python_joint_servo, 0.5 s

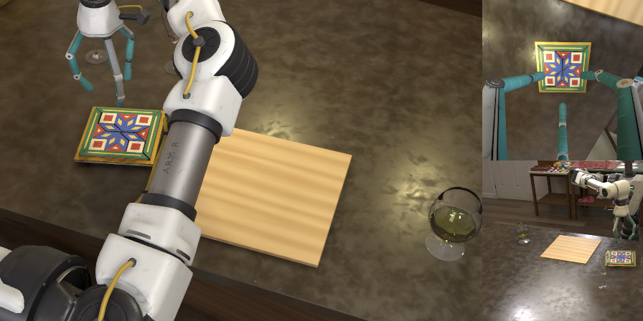R joints 124 0 -105 59 -63 90 66, 604 144 967, 0 0 -100, -98 18 0, 75, tips 0 -44 199, 38 22 200, -38 22 200. Torso joints 212. Base. Camera -238 -502 1820, 64 28 -72, 40 -92 0
arm.servo_j([2.162, 0.000, -1.828, 1.027, -1.097, 1.573, 1.158])
arm.gripper.move(0.075)
arm.move_thumb(0.000, -0.044, 0.199)
arm.move_index(0.038, 0.022, 0.200)
arm.move_middle(-0.038, 0.022, 0.200)
torso.move(0.212)
base.move(0.000, 0.000, 0.000)

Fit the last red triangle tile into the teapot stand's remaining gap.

finish()
